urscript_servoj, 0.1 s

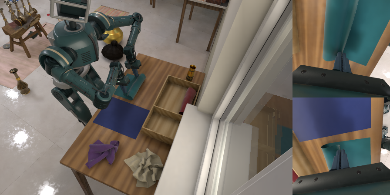R joints 73 10 -100 116 53 -92 19, 330 25 42, 30 -1 -95, -95 0 -30, 2. L joints 72 63 -102 139 45 -75 172, 334 213 42, 30 0 -95, -95 1 -30, 2. Torso joints 369. Base. Camera 772 -831 1102, -20 62 -76, 92 38 6
servoj([1.2698, 0.1682, -1.7514, 2.0172, 0.9190, -1.6068, 0.3242]) # right
rq_move(250) # right
servoj([1.2479, 1.1033, -1.7754, 2.4184, 0.7853, -1.3142, 3.0077]) # left
rq_move(250) # left
set_torso([0.369])
set_base([0.000, 0.000, 0.0000])

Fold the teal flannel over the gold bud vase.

servoj([1.2645, 0.1666, -1.7569, 2.0092, 0.9106, -1.5995, 0.3219]) # right
rq_move(248) # right
servoj([1.2387, 1.1007, -1.7789, 2.4120, 0.7724, -1.3082, 3.0095]) # left
rq_move(248) # left
set_base([0.000, 0.000, -0.0001])
